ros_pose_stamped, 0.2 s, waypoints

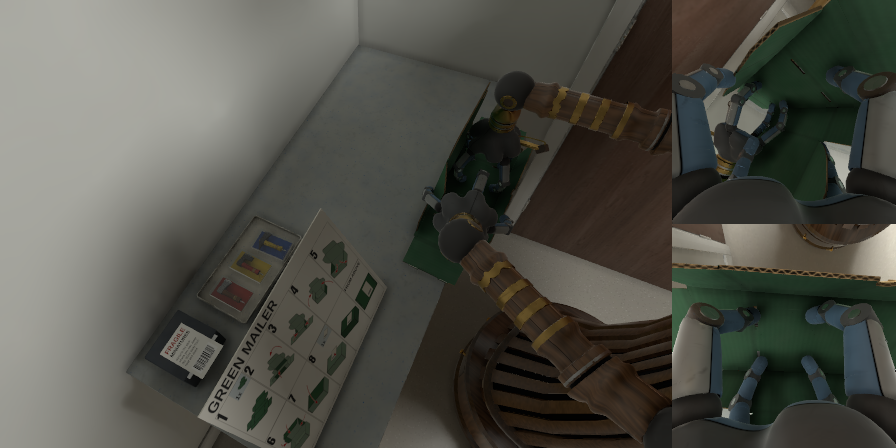R 540 -122 21, 1 0 -100, 44 90 1, 94, tips 0 -58 179, 56 -2 179, 0 56 179, -56 3 179. L 486 41 84, 29 -67 -68, -15 67 -72, 142, tips 0 87 180, 90 -7 177, 0 -75 179, -96 -1 180. Base. Camera 274 614 972, 40 -31 -86, -70 -71 -7
right_pose: {position: {x: 0.5397, y: -0.1223, z: 0.0212}, orientation: {x: 0.228, y: 0.974, z: 0.003, w: 0.007}}
right_gripper: {position: 0.0944}
right_thumb: {thumb_x: 0.0000, thumb_y: -0.0576, thumb_z: 0.1793}
right_index: {index_x: 0.0557, index_y: -0.0019, index_z: 0.1785}
right_middle: {middle_x: -0.0004, middle_y: 0.0564, middle_z: 0.1786}
right_ring: {ring_x: -0.0560, ring_y: 0.0032, ring_z: 0.1787}
left_pose: {position: {x: 0.4865, y: 0.0412, z: 0.0835}, orientation: {x: -0.128, y: 0.908, z: -0.384, w: 0.108}}
left_gripper: {position: 0.1424}
left_thumb: {thumb_x: 0.0000, thumb_y: 0.0867, thumb_z: 0.1800}
left_index: {index_x: 0.0901, index_y: -0.0071, index_z: 0.1770}
left_middle: {middle_x: 0.0001, middle_y: -0.0753, middle_z: 0.1792}
left_ring: {ring_x: -0.0959, ring_y: -0.0008, ring_z: 0.1804}
base: {forward: 0.0000, left: 0.0000, turn_left: 0.000}

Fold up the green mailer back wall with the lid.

right_pose: {position: {x: 0.5369, y: -0.1249, z: 0.0061}, orientation: {x: 0.228, y: 0.974, z: 0.005, w: 0.005}}
right_gripper: {position: 0.0930}
right_thumb: {thumb_x: 0.0000, thumb_y: -0.0546, thumb_z: 0.1793}
right_index: {index_x: 0.0617, index_y: -0.0009, index_z: 0.1805}
right_middle: {middle_x: 0.0006, middle_y: 0.0566, middle_z: 0.1788}
right_ring: {ring_x: -0.0602, ring_y: -0.0069, ring_z: 0.1807}
left_pose: {position: {x: 0.4964, y: 0.0423, z: 0.0650}, orientation: {x: -0.135, y: 0.904, z: -0.388, w: 0.115}}
left_gripper: {position: 0.1413}
left_thumb: {thumb_x: 0.0000, thumb_y: 0.0860, thumb_z: 0.1790}
left_index: {index_x: 0.0862, index_y: -0.0016, index_z: 0.1788}
left_middle: {middle_x: 0.0001, middle_y: -0.0862, middle_z: 0.1793}
left_ring: {ring_x: -0.0857, ring_y: 0.0000, ring_z: 0.1791}
base: {forward: 0.0003, left: -0.0001, turn_left: 0.000}
